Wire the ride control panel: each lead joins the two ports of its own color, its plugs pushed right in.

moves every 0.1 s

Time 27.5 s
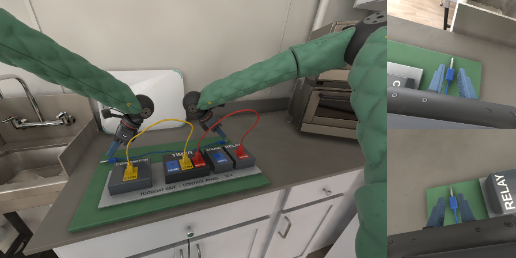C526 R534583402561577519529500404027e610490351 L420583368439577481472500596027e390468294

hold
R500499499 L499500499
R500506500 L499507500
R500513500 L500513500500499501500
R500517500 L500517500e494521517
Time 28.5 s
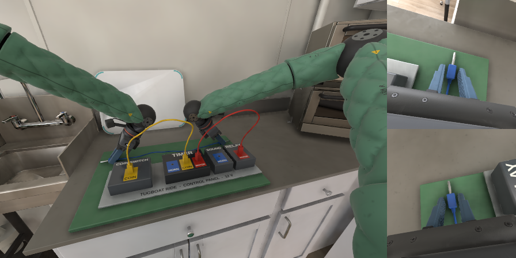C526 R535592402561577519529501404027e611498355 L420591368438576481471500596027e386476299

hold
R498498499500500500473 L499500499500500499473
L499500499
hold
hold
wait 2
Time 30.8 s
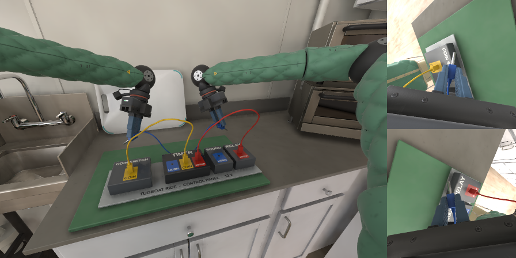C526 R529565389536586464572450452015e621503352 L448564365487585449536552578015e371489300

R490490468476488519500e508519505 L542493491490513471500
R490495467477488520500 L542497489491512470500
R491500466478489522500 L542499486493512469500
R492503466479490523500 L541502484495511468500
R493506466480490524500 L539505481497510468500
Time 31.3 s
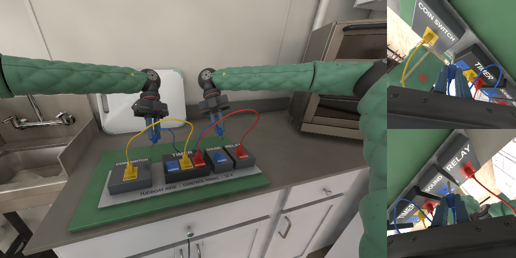C526 R525564372515576437595471487015e629514351 L469564358519576438575530559015e366507307

R493508468482491525500e515531502 L536508478498509469500e488549513
R495508471485493522500e514527500 L530509478499508473500
R496507477489496517500e511522500 L522509480500505479500
R497506483494498510500 L513507484500502487500
R499504489 L508505488
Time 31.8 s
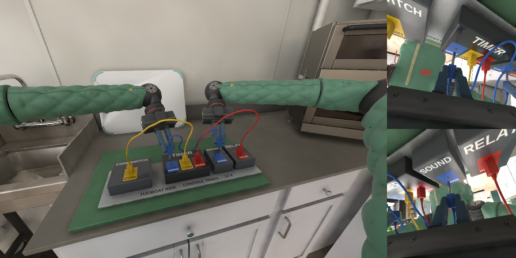C526 R523569361500565424600500500015e637526350 L481569349539564434586500550015e359526310

R499501494 L504502493
R500499497500500500500
hold
hold
R499499499 L499499499
R499500499 L499500499
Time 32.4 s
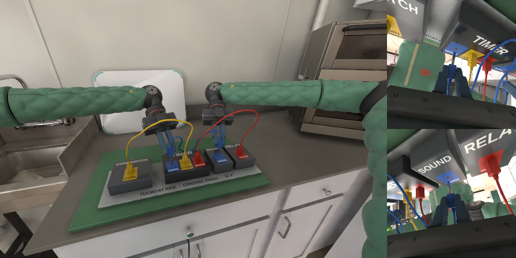C526 R523569360500564423600500500015e638527350 L482569349539564434586500551015e359527310

R500501500 L499501500
R500502500500499500500 L500502501
R500502500499499500500 L500502500500501499500
R499503499 L500503499
R499503499 L500503499
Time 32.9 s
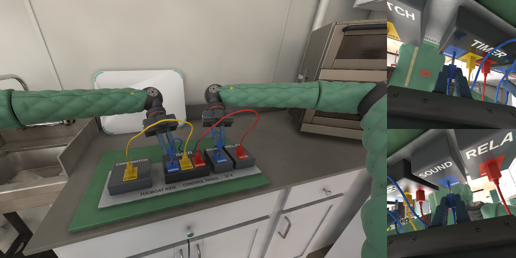C526 R523571361501564423600500501015e637527350 L482571349539564433587500550015e359528311

R499504498 L500504499
R500504498 L499504498
R500504498 L499505498
R499504499 L499504499
R499504499 L500504499
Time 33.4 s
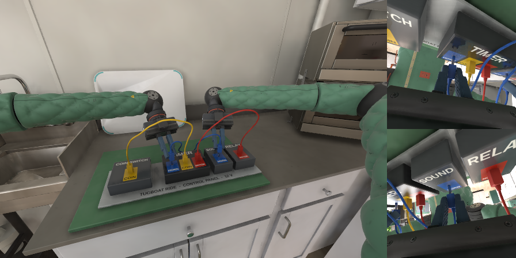C526 R523574361501563423600500501015e637529351 L482574349539564433587500550015e359530311

R499504499 L499504499
R499505499 L499505499
R499506498 L500506499
R499505498 L500506499501500501500
R499505498 L500505499
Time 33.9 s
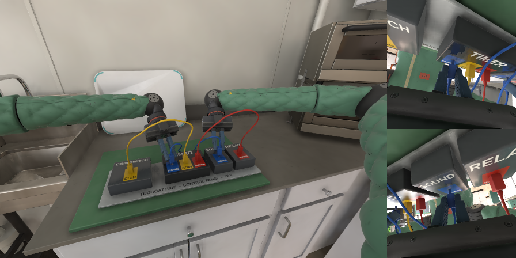C526 R523576361501563423600500501015e637530352 L482576349538564433587500550015e359531312

R499506498 L499506499
R499508499 L499508499
R499509498 L499510499
R499508498 L500509499
R499507498 L500507499
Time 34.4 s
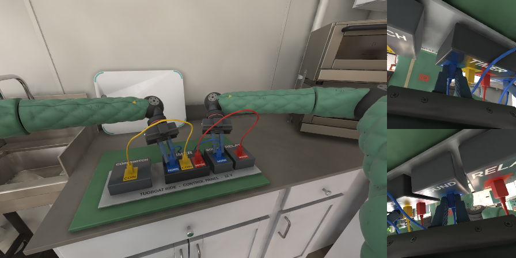C526 R523579361501563422600500501015e637531352 L482579350538564433587500550015e359533312

R499506498 L500507499
Re496501503
hold
R499506498
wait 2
R499503498 L499503499
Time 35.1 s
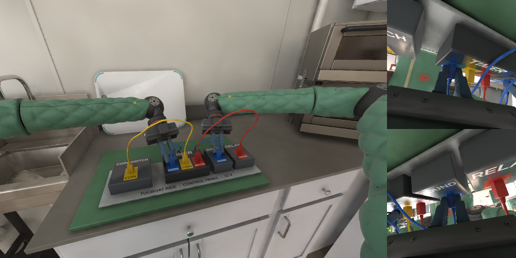C526 R523579362501563422600500501015e637530353 L482579350538563433587500550015e359533313

R499499498502501500512 L499500499501500500512
L499499499
R499498498501500500500
hold
R500497497
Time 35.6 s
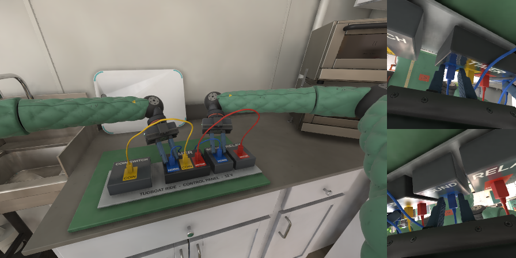C526 R523579361501563423600500501027e637530351 L482579349538564433587500550027e359532311

hold
L500499499
hold
hold
hold
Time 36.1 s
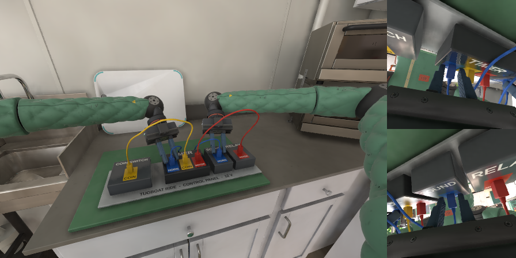C526 R523579361501564423600500501027e637530351 L482579349538564433587500550027e359532312

hold
R499493503 L497494502
R499487509 L494488507
R499479516 L491478514
R499472521500500500539e488489506 L488471518500500500539
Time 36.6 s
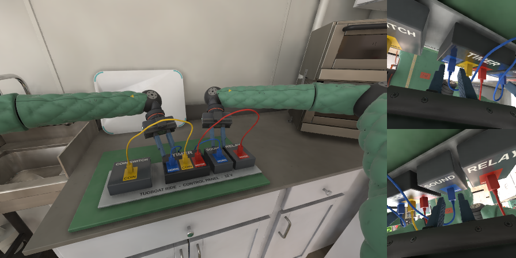C526 R523573366501564423600500501027e636529352 L479573354539564433587500550027e359531311

R499465523 L487465520
R499463521 L488464518e509487503
R499466517 L490467514
R499470513 L492470511
R499478508 L495478507
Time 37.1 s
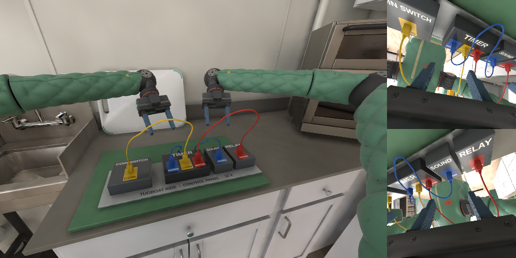C526 R523556376500564423600500501066e632522353 L474556363539564434587500550066e361523311

R499486504 L497486503
R500492501 L498493500
hold
hold
hold
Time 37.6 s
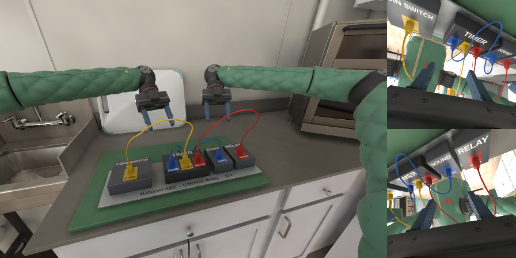C526 R523554377501564423600500501066e631521353 L474554363538564433587500550066e362522311

hold
hold
hold
hold
hold
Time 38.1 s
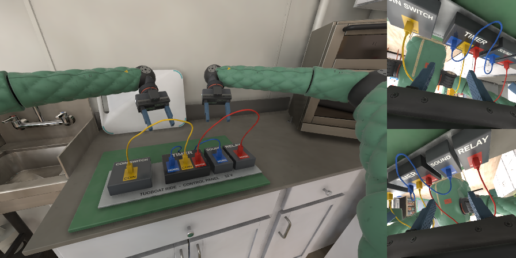C526 R523554377501564423600500501066e631521353 L474554363539564433587500550066e362522311

done
